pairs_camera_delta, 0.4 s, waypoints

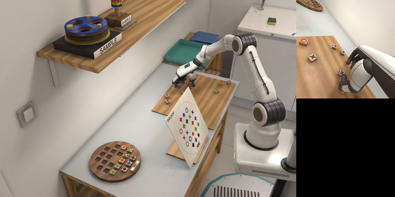R 242 -71 2006, 1 80 60, -100 3 -2, 27, tips 23 32 155, 23 100 156, 9 62 105, -14 57 94, -30 55 84. Base. Camera 1971, -2 -80 -60

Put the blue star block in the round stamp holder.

position x=+9 y=+4 z=+12 rotation rx=+0.6 ry=+1.4 rz=+0.0 grip=+1 thumb thumb_x=+0 thumb_y=+0 thumb_z=+0 index index_x=+0 index_y=+0 index_z=+0 middle middle_x=+0 middle_y=+0 middle_z=+0 ring ring_x=+0 ring_y=+0 ring_z=+0 little little_x=+0 little_y=+0 little_z=-1 | base forward=+0 left=+0 turn_left=+0.0
